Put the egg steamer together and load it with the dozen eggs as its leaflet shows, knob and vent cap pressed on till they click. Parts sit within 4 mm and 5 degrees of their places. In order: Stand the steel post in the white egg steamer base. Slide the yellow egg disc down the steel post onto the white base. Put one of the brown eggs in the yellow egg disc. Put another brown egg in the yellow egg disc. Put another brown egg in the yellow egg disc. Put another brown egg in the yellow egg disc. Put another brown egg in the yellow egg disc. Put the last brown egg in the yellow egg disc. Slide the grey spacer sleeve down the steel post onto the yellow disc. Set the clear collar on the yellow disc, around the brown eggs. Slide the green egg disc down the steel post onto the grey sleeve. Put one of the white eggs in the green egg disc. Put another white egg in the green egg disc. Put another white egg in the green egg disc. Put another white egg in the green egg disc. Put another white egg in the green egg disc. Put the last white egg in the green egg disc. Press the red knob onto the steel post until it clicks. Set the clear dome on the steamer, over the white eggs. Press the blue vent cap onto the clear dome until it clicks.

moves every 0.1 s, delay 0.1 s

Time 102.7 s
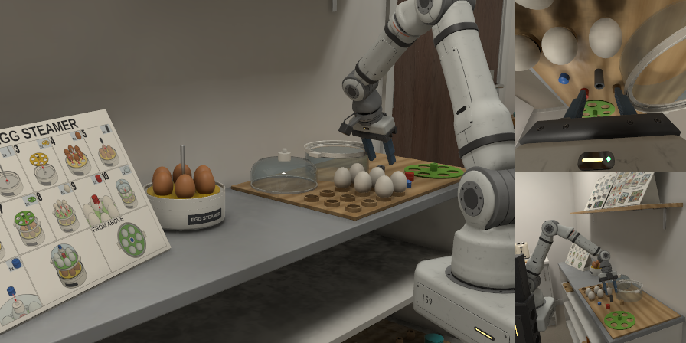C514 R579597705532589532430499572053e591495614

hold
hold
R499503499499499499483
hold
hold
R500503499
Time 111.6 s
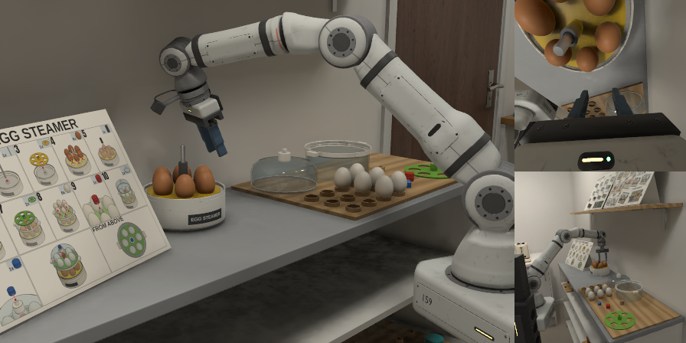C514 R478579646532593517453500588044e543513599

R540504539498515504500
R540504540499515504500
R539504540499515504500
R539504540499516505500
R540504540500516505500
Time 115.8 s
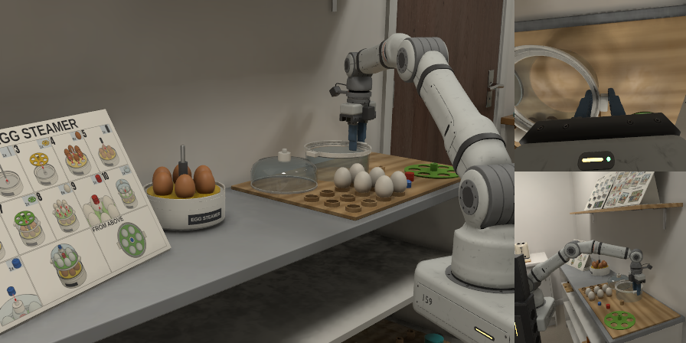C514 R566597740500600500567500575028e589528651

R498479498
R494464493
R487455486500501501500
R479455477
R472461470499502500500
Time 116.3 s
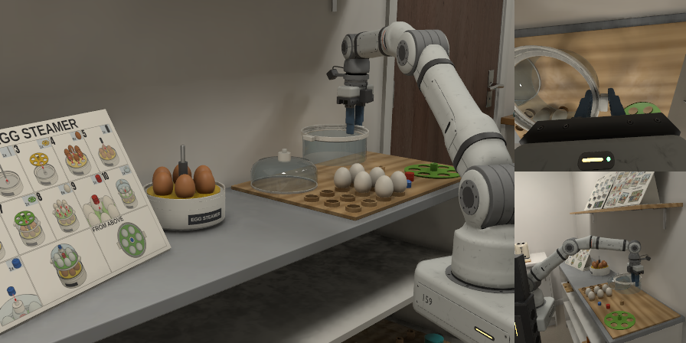C514 R563582736500600501567500574028e588523648

R467470465499502500500
R464478462
R463483460499501501500
R463485460499502501500
R462487460499502500500
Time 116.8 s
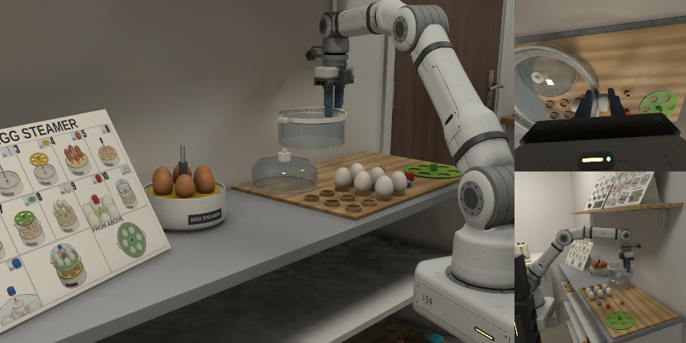C514 R545569717500600500569500572028e583510634

R462487459499502500500
R462487459
R462487460499501501500
R462488460499501501500
R462488459499502500500
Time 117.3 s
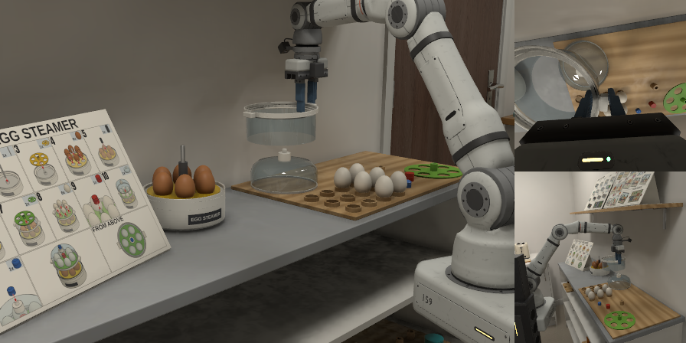C514 R526563696500600500571500570028e578502620

R462488459
R462488459500502501500
R462488460
R462488459499501501500
R461489459499501500500
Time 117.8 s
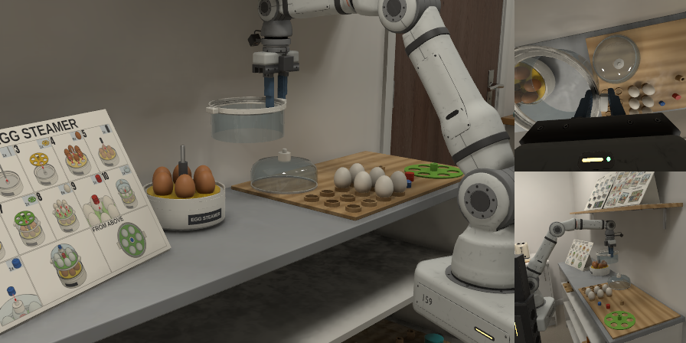C514 R507557675500600501573499568028e572498610

R462491459499502500500
R462497459
R463505460499502501500
R464515462
R466523463499501501500
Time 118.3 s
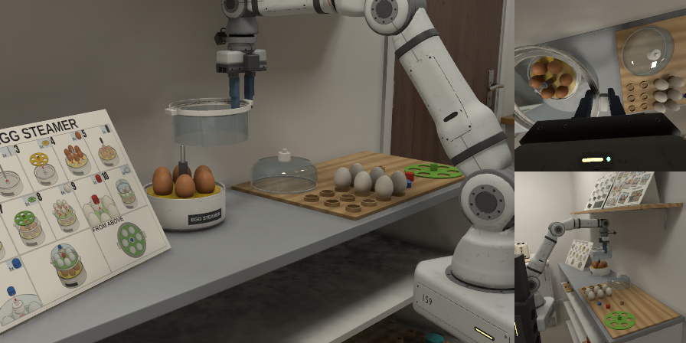C514 R487556653501600500576500565028e564499602

R470526468499501501500
R476523475
R485515484
hold
hold
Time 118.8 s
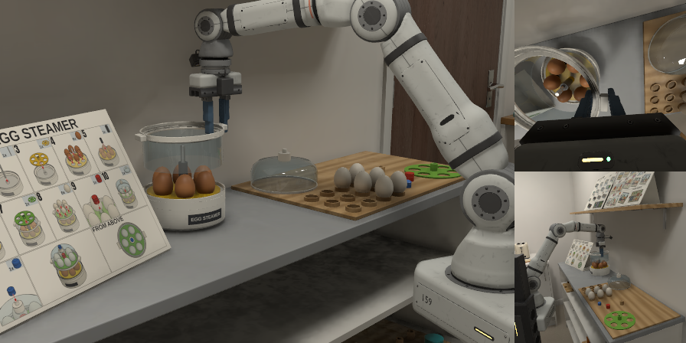C514 R475567640500600500576500565028e557502598

hold
R500499500
R500506499
R500517499499499502500
R500525500498499502500
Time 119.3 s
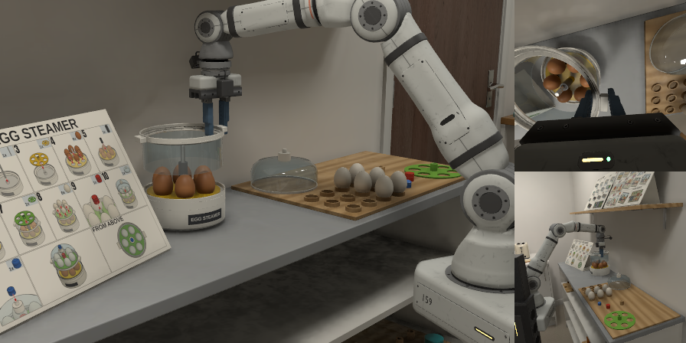C514 R475569640500600499576501565028e557502598

R501528500
R501522500
R500511499500500501500
hold
hold
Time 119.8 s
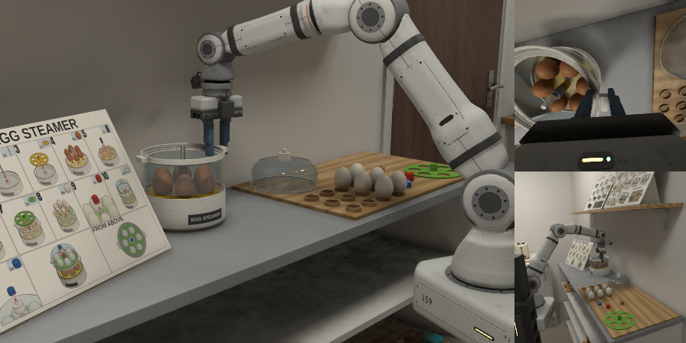C514 R475579640498600498576502565028e556503599

hold
R500503500
R500507500
R500509500
R500508500
R500504500
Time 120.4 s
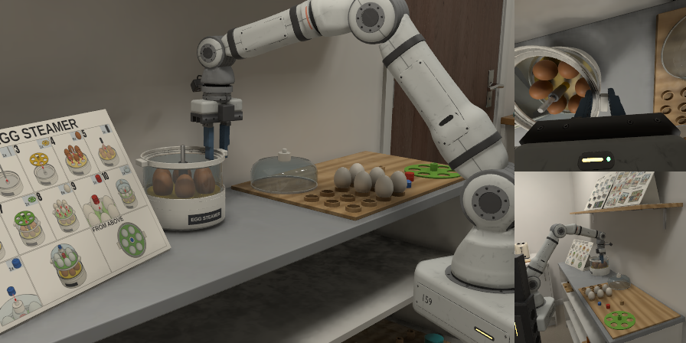C514 R475582640498600498576503565028e556503599

hold
hold
R500501500500500500510
hold
hold
hold
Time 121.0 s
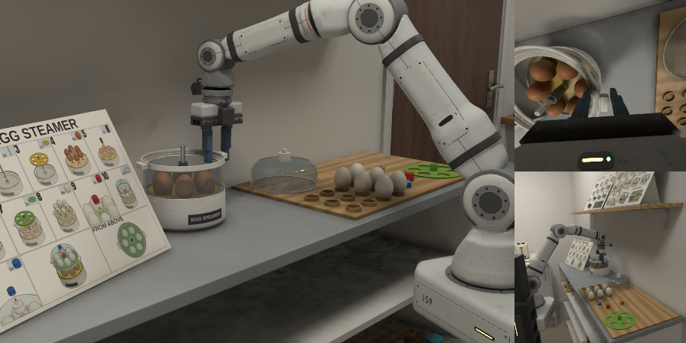C514 R475583640498600498576503565038e556503599

R500492500
R500478500
R507471504
R519474511
R532485520
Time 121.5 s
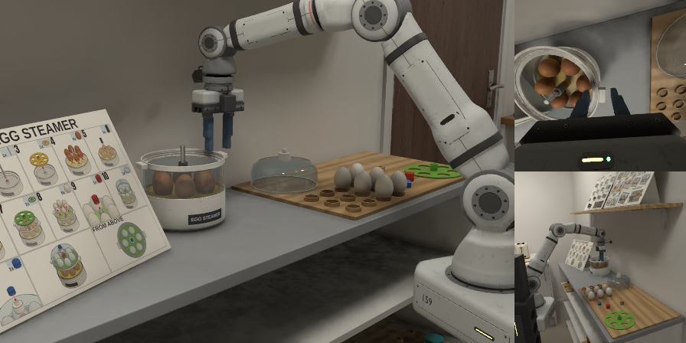C514 R477575641498600498576503565038e558502598

R542496527500501500500
R548505530
R550509531
R549510530
R549510531501501499500
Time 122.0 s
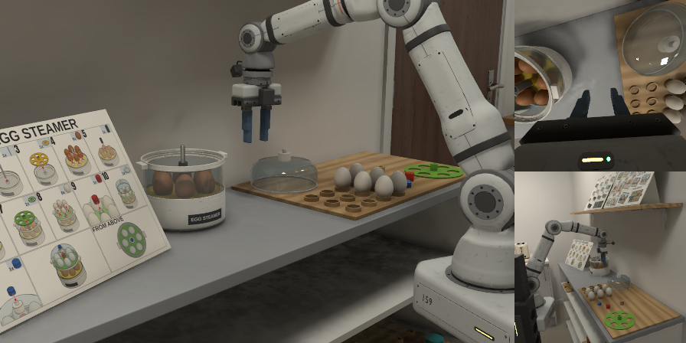C514 R500575655498600498576503565038e570496601

R549510531
R550510531
R550510530500501499500
R549510531
R549511530
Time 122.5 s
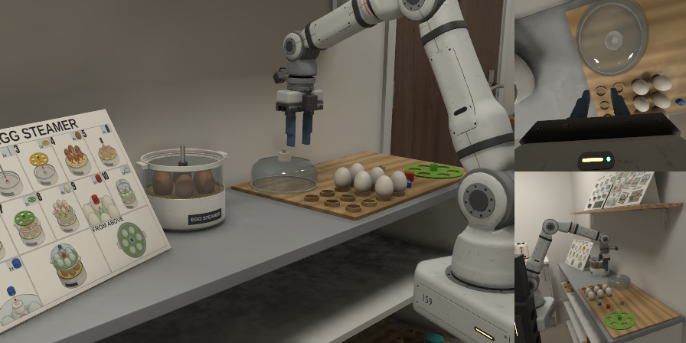C514 R525580672498600498577502563038e581493604

R549511531
R550511531
R550510531501501499500
R549510530
R549510530
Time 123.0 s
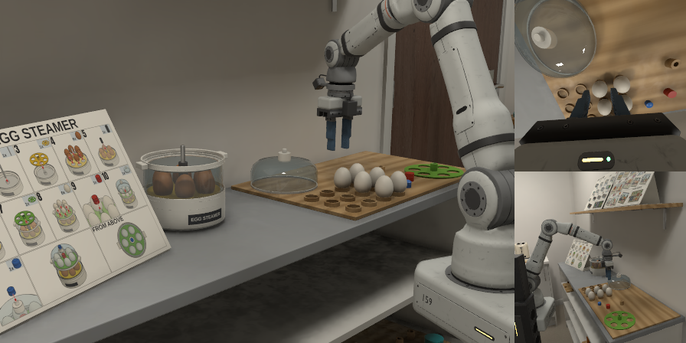C514 R550586688499600499578502563038e589494611

R549511531500501500500
R549511531
R550511530501501499500
R549511530
R549511530
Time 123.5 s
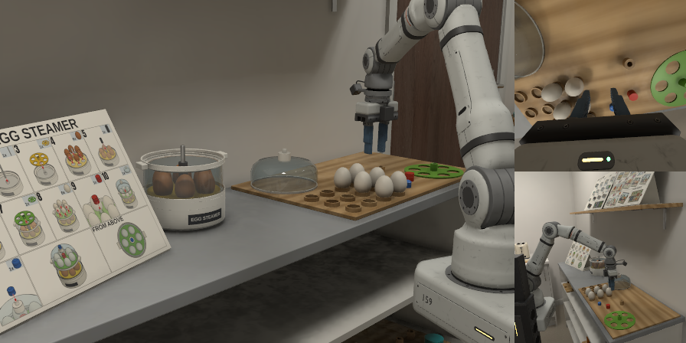C514 R576592704499600499579501562038e596497621

R549510531
R550511531500501499500
R549511530
R549511530501501500500
R549510530501501500500
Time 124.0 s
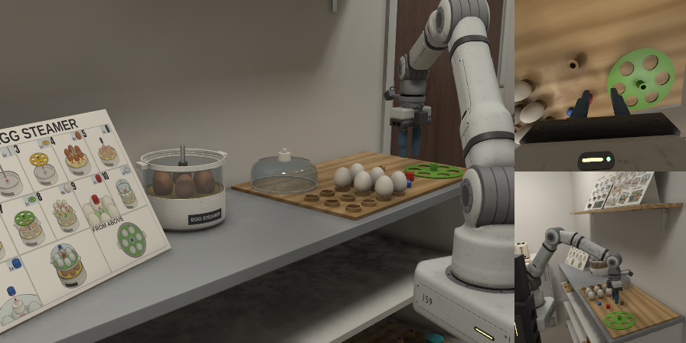C514 R601597721500600499579501561038e605505634

R545510527
R536509523
R524505515
R511502506
hold
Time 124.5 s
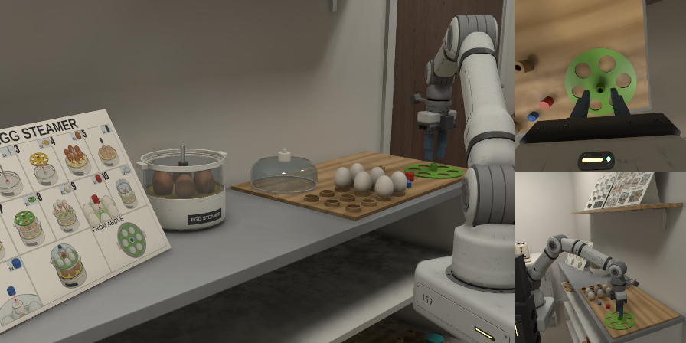C514 R619601732499600499580501560038e614515644

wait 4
R499499500
hold
hold
hold
R499508499
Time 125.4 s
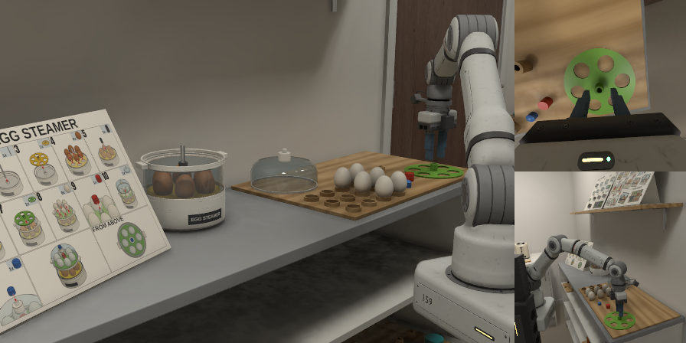C514 R619601732500600500580500560038e614515644

R498516498
R498519498
R499516499
R500509500
R500503500
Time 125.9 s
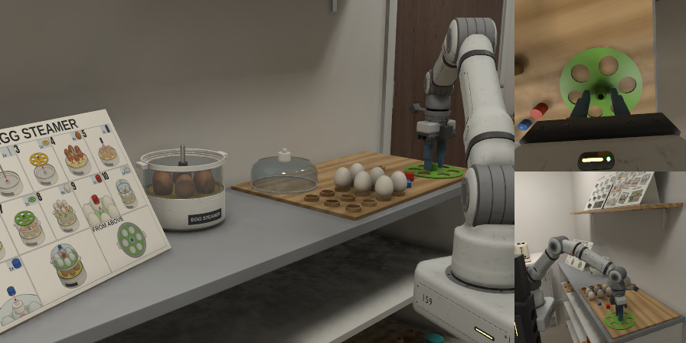C514 R619609732500600499580501560038e614517645

hold
hold
R500500500500500500462
hold
hold
hold
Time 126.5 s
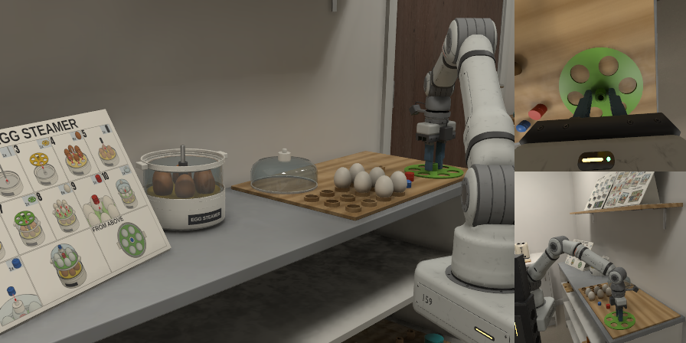C514 R619609732500600500580501560027e614517646

hold
hold
R500498500
R498489499
R493479496
R480475487501501500500
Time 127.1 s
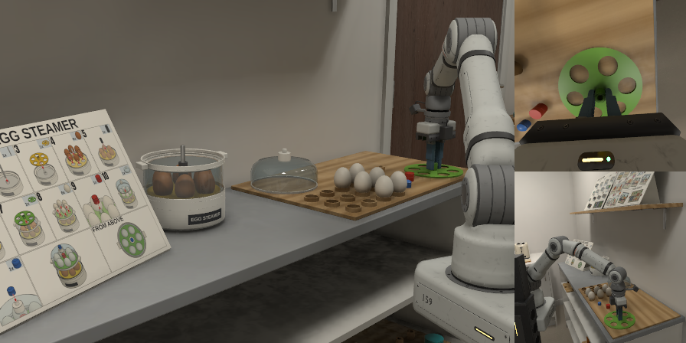C514 R618607731500600499580501560019e614516645

R466477478
R457481472500501500500
R454485471499501500500
R454488471499502500500
R453488470
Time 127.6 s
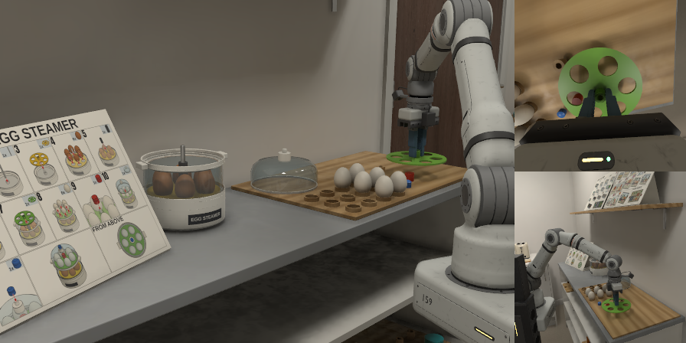C514 R602597720500600500581500559019e607505634

R453487470
R453488470499501500500
R453488470
R453488470500501501500
R453487470500501501500
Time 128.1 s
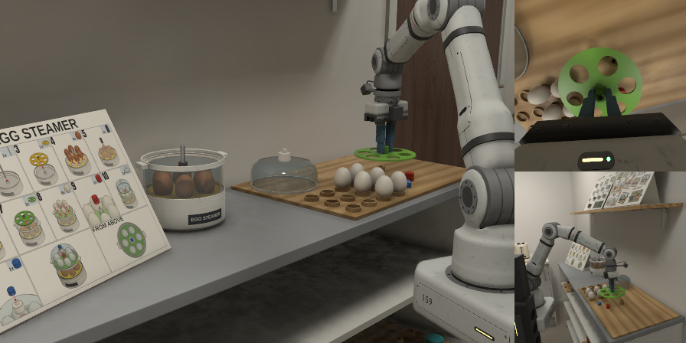C514 R578591705501600500582500557019e598497621

R453488470
R453489471499501500500
R453488471500502500500
R454488470
R453488470499501501500
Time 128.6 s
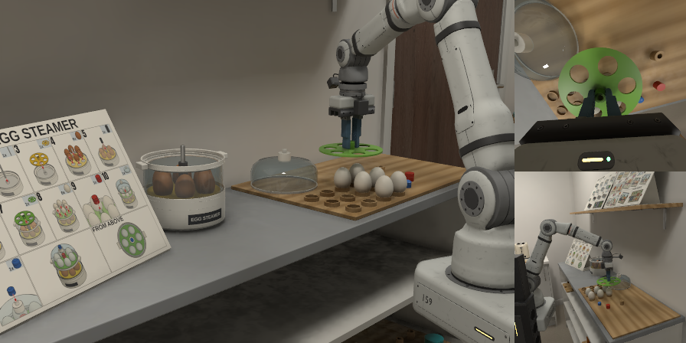C514 R554585689500600500583500555019e591493611

R453489470499501501500
R453489470
R453488470500501500500
R453488470
R454489471499501500500
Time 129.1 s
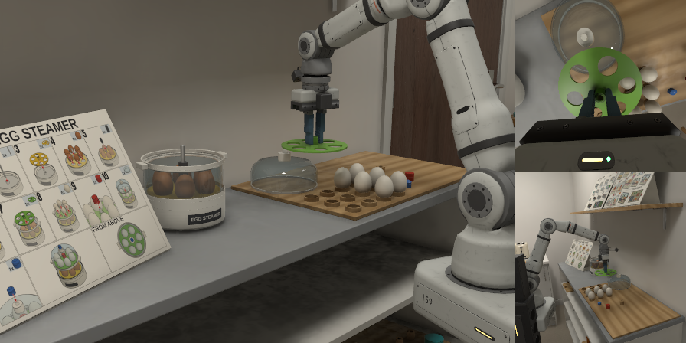C514 R530579673500600500584500554019e584492604

R454489470500501501500
R453489470500502501500
R453489470
R453489470499501500500
R453489471
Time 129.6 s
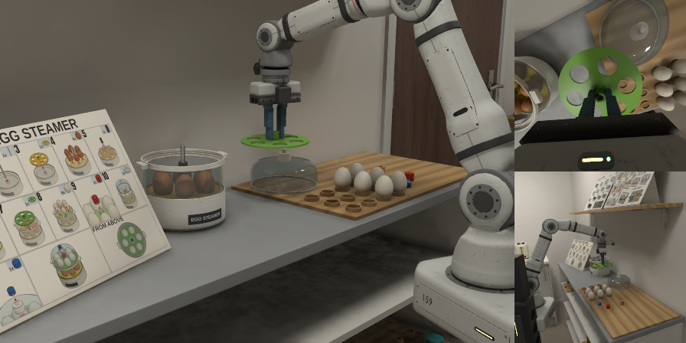C514 R506573657500600500586500552019e575493599

R453489470500501501500
R454490470500501501500
R454491470
R454493471499501500500
R461497475
